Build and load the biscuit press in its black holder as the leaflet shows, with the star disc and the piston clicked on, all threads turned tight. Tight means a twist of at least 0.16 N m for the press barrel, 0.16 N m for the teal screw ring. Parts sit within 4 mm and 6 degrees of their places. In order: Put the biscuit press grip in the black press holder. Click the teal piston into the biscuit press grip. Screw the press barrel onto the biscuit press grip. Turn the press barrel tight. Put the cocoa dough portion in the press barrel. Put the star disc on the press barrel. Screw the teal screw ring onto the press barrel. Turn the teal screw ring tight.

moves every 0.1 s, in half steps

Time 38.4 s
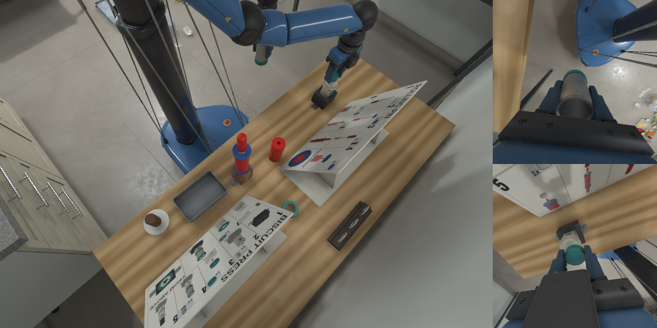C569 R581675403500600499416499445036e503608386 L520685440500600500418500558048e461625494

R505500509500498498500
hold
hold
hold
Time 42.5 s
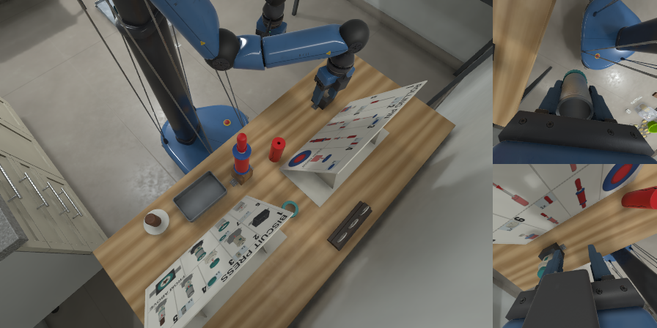C569 R565668371500600498409499458050e486620373 L527681435500600500409500541048e467627487

R441492384494518499500 L599454443500438498500
R439492384494518499500 L604452440500436498500
R437492386494518499500 L604454440500438500500
R437490386496518498500 L604454440500438500500
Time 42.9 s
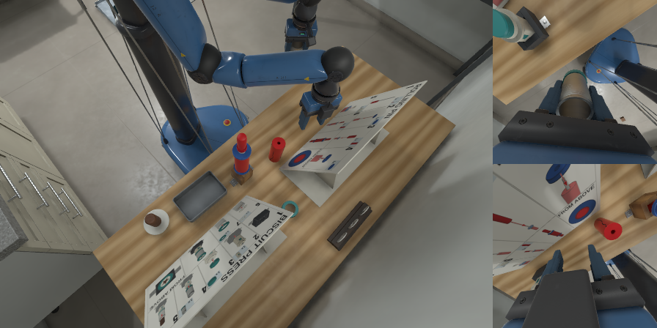C569 R552666346501600494404499471050e475624367 L550671422499600500400499494048e488629469

R437490388496518498500 L602456439500438498500
R435490388498520500500 L604460438500438498500
R430492389498524500500 L595470445500446498500
R426492393498528500500 L580480453498456498500
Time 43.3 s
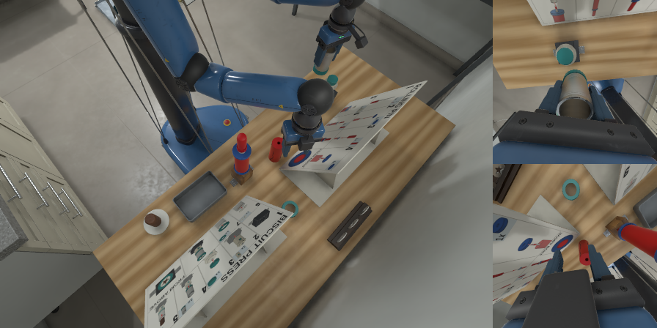C569 R537664322502600493401501487050e468626362 L573663409499600501413500450048e510622454

R417494400500534500500 L558494467498466498500
R408496407500540502500 L535508480500478498500
R399502416500548504500 L515512492500488498500
R392508427497556506500 L502506498
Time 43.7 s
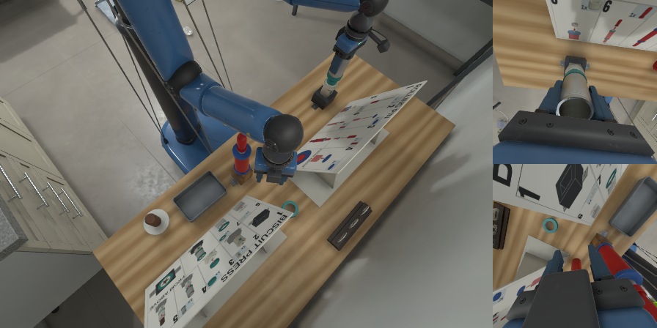C569 R518663301499600494402500517050e463626358 L582664403500600501424500435048e518617449

R384516438495560507500
R379524448493562509500 L498500500
R376530457490560513500 L500500500500500500500
R375532465490554515500
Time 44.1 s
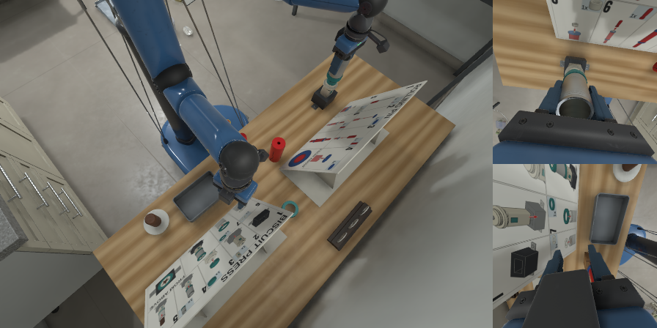C569 R492668289489599492419496559050e456628359 L582664403500600500425500434048e518617449

R374534473490548515500
R372536477488542515500
R372536479488536513500
R371534483488532513500
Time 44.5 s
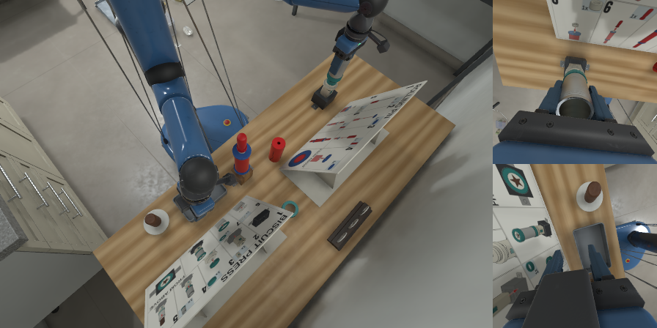C569 R464676284477597491443494582050e450629364 L582664403500600500425500434048e518617449

R373534483488530513500
R373536483489528511500
R385532486489524511500
R409526489491520509500
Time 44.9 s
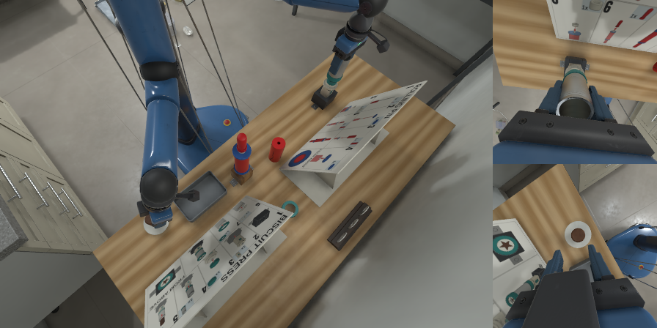C569 R437683280468594489462498593050e448629366 L582664403500600500425500434048e518617449

R440516493493514505500
R474506497
R494502499
hold
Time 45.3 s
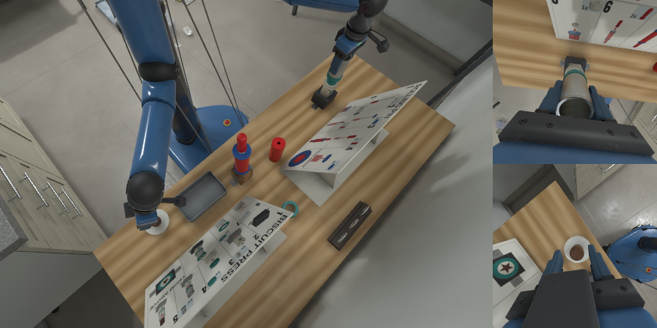C569 R429685280465593488468500595050e447629366 L582664403500600500425500434048e518617449

hold
hold
R498500500
R498502500
hold
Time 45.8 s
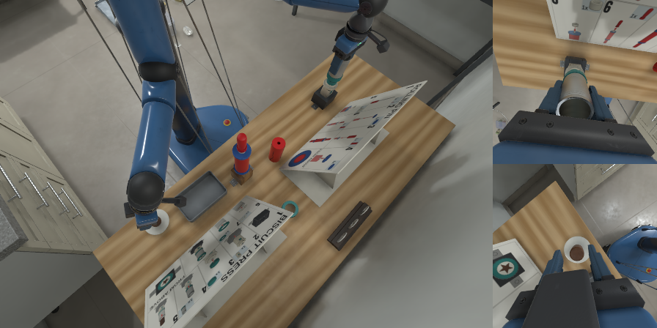C569 R429686280465593488468500595050e447629366 L582664403500600500425500434048e518617449

hold
hold
R500518500 L500510502
R500538500500500502500 L502520502
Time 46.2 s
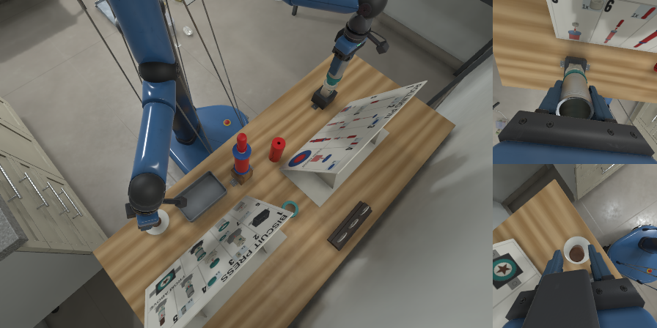C569 R429689280465593488468500595050e447629366 L582666403500600500425500434048e517617449

R500542502 L502526500
R502536500498500500500 L500526500
R500520500 L500526500
L500522502
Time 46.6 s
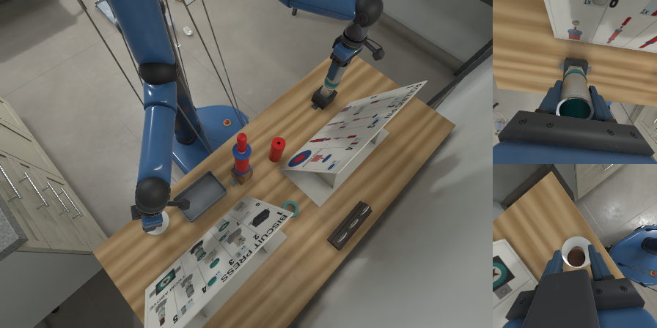C569 R429695280464593488468500595050e447629366 L582672403500600501425500434048e517617449

R500500502 L498512502
hold
hold
L500504500
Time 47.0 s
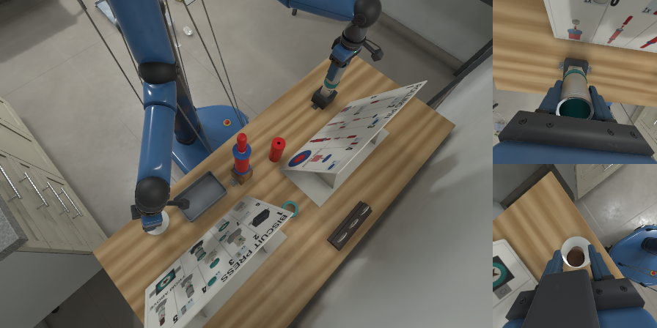C569 R429695280464593488468500595050e447629366 L582673403500600500425500434048e517618450

hold
L500504500500504500500
L500504500498530500500
L500504500500562500500
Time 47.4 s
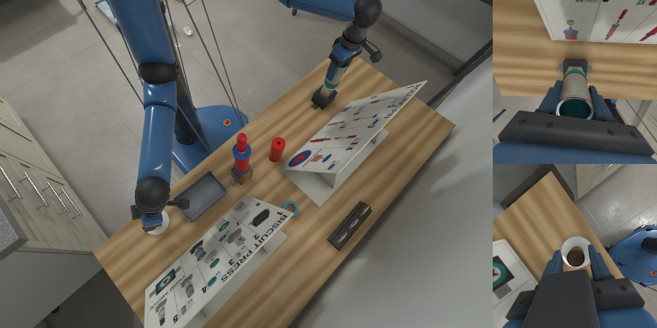C569 R429695280464593488468500595050e447629366 L582673403500600500415500448048e517617450

L500504500500590500500
L500504502500608500500
L500504502498614500500
L500504500500614500500
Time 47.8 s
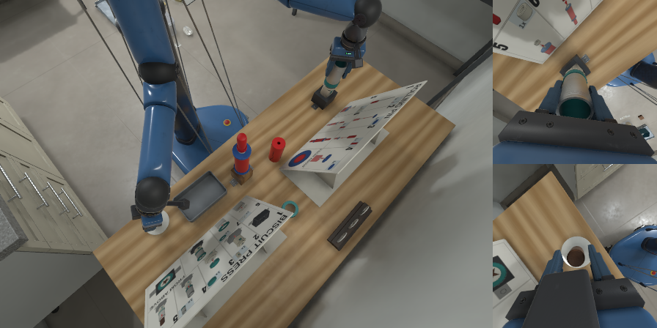C569 R429695280464593488468500595050e447629366 L582673404500600500403500525048e517618450

L500504500500614500500
L500504500500616500500
L500504500500616500500
L500504500500614500500
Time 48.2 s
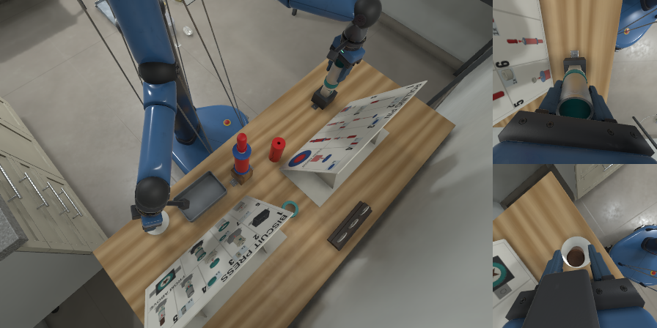C569 R429695280464593488468500595050e447629366 L582673403500600500458500591048e517617450

L500504500500614500500
L500504500500616500500
L500504500500616500500
L500504500500614500500
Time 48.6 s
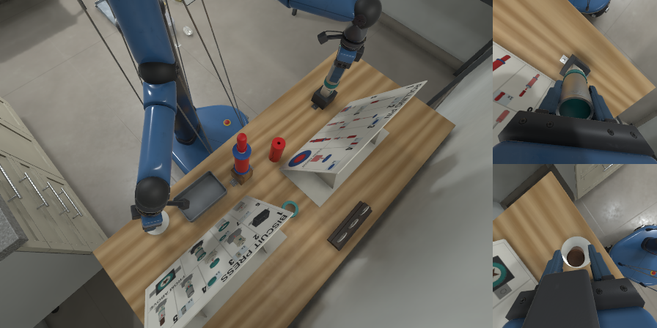C569 R429695280464593488468500595050e447629366 L582673403500600500543500590048e517617450

L500504500500614500500
L500504500500616500500
L500504498500616500500
L500504498500616500500
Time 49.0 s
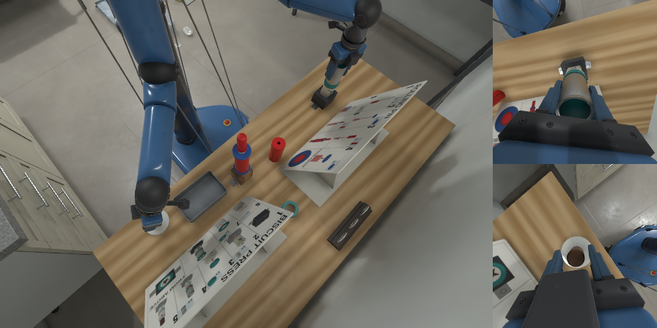C569 R429695280464593488468500595050e447629366 L582673403500600500597500524048e517617449

L500504500500614500500
L500504500500614500500
L498504500500616500500
L498504500500616500500
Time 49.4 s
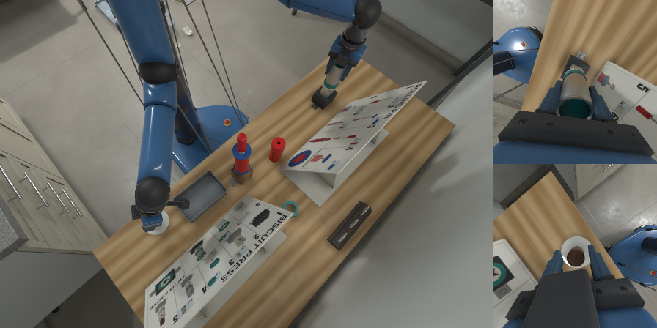C569 R429695280464593488468500595050e447629366 L582673403500600500581500441048e517617449

L500504500500614500500
L500504500500616500500
L500504500500616500500
L500504500500612500500
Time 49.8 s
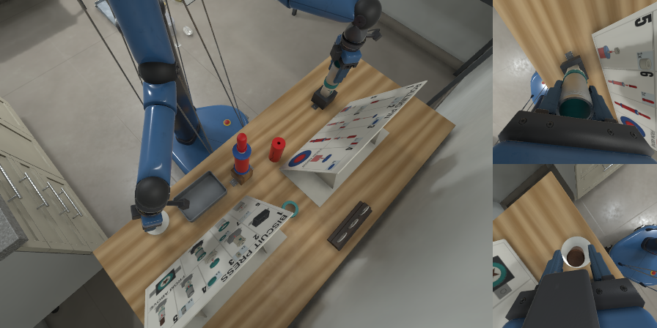C569 R429695280464593488468500595050e447629366 L582673403500600500506500400048e517617449

L500504500500594500500
L500504500500572500510
L500504500500542500500
hold
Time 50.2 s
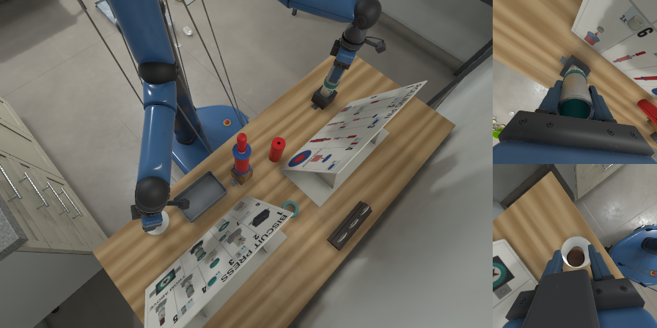C569 R429695280464593488468500595050e447629366 L582674403500600500463500407048e517617449

hold
hold
hold
L498498502500496500500
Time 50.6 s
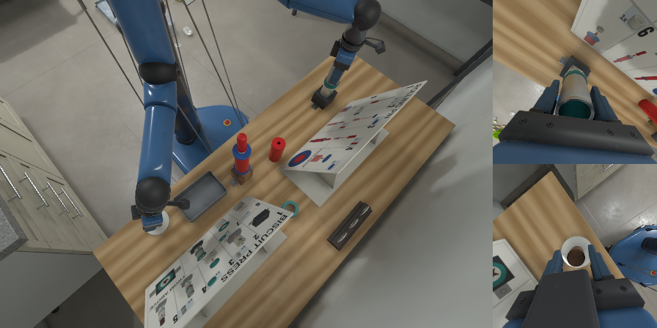C569 R429695280464593488468500595050e447629366 L582674403500600500463500407058e517617449

L498496502500470500500
L500494500500438500500
L500496500500410500500
L500498500500394500500
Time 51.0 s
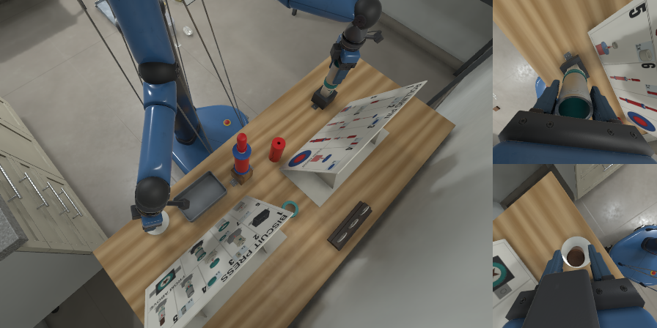C569 R429695280464593488468500595050e447629366 L582673403500600500516500401058e517617449

L500500500500388500500
L500500498500386500500
L500500500500386500500
L500500500500386500500
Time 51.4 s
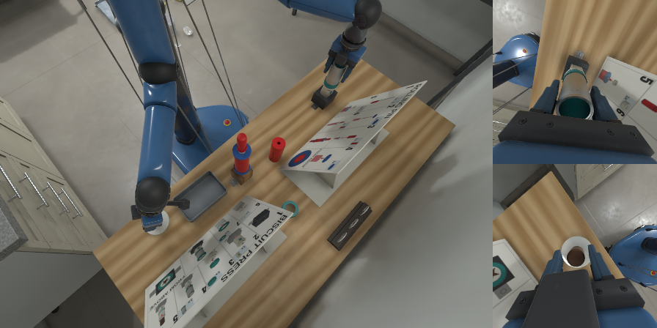C569 R429695280464593488468500595050e447629366 L582673403500600500586500449058e517617449

L500500500500386500500
L500500500500386500500
L500498500500386500500
L500498500500386500500
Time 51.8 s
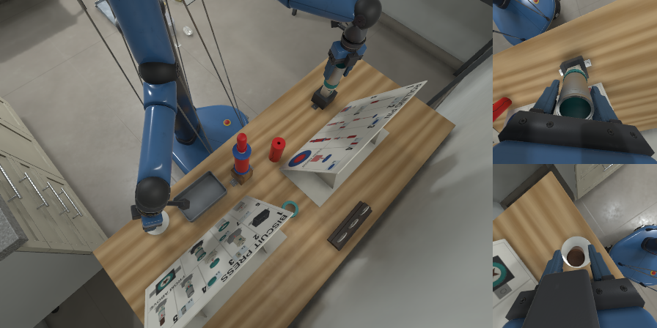C569 R429695280464593488468500595050e447629366 L582673403500600500594500534058e517617450

L500500500500386500500
L500500500500386500500
L500500502500386502500
L500500502500386502500
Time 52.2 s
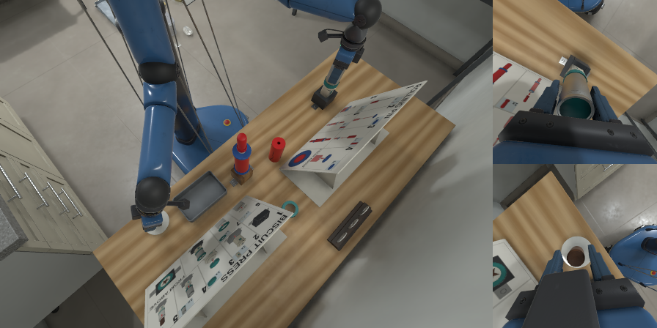C569 R429695280464593488468500595050e447629366 L582673403500600500533500594058e517617450

L502500500500386500500
L500500500500388500500
L500498500500406500500
L500498502500428500484
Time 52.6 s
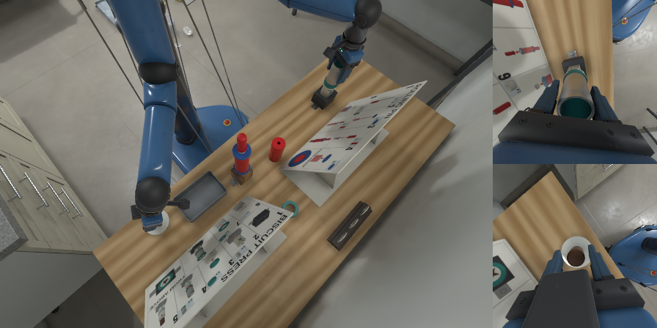C569 R429695280464593488468500595050e447629366 L583673403500600500458500591058e517617450

L500500502500460500500
hold
L500500500500498500500
hold
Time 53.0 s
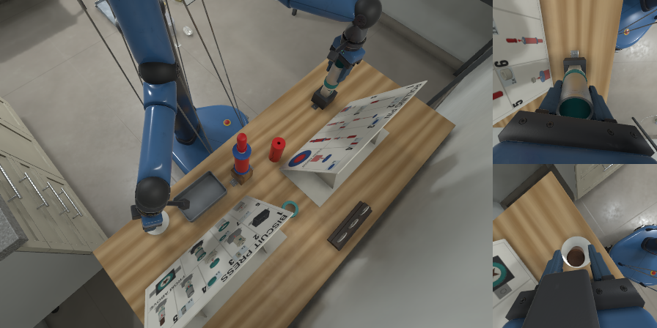C569 R429695280464593488468500595050e447629366 L583673403500600500448500585047e517617450

hold
L500500500500500500493
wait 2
L500500500500532500500
L500500500498566500500
L500500500498590500500
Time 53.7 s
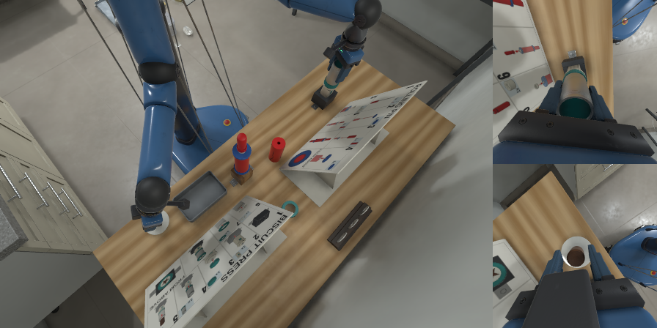C569 R429695280464593488468500595050e447629366 L583673403500600500470500596047e517617450

L500500498500604500500
L500500498500610500500
L500500500500612500500
L500500500498612500500
